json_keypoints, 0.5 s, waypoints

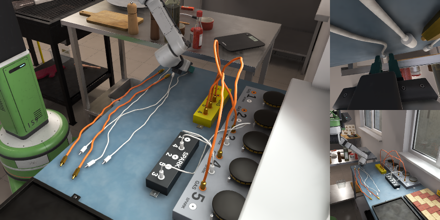R 673 410 21, 16 77 -62, -98 20 0, 20. Base. Camera 1153 -726 721, -37 70 -61, 88 48 1
{"arm": {"points": [654.6, 317.9, 94.8, 693.0, 406.4, 20.7, 653.4, 414.5, 20.8]}, "base": [0.0, 0.0, 0.000]}

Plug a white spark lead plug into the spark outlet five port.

{"arm": {"points": [654.6, 318.9, 89.9, 683.5, 409.6, 16.1, 663.5, 413.6, 16.1]}, "base": [0.0, 0.1, 0.000]}
